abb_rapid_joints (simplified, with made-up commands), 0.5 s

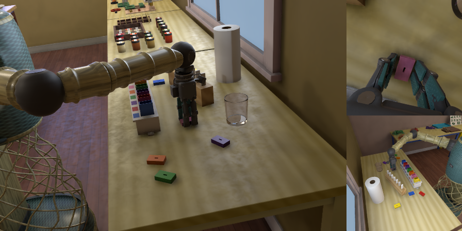R joints 98 46 79 93 95 85 -149, 809 -251 20, -1 -1 -100, 27 -96 1, 43. Torso joints 553. Camera 802 -1383 604, -3 89 -45, 99 -2 -11
MoveAbsJ [97.8,45.9,79.0,93.2,95.0,85.1,-149.3], v10, fine, tool0;
g_MoveTo 43.4;
Set_torso [552.9];

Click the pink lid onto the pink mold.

MoveAbsJ [96.9,46.1,80.1,93.4,94.0,85.3,-149.1], v10, fine, tool0;
g_MoveTo 24.4;
Set_torso [554.3];
